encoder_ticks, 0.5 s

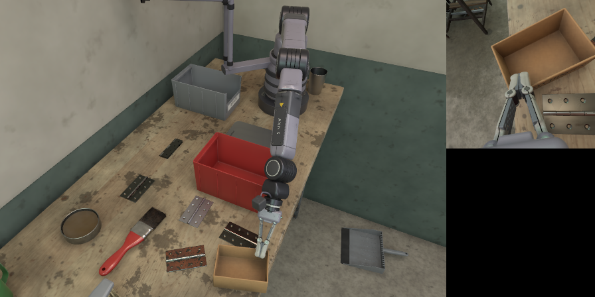R joints 29 82 48 -50 9 -123, 628 -375 58, 55 -44 -72, -63 -78 -1, 0. Camera 1002 -596 763, -71 24 -66, 32 95 0
2378,2985,2595,1480,2147,649,0

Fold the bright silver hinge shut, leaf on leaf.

2383,2968,2625,1544,2152,582,0
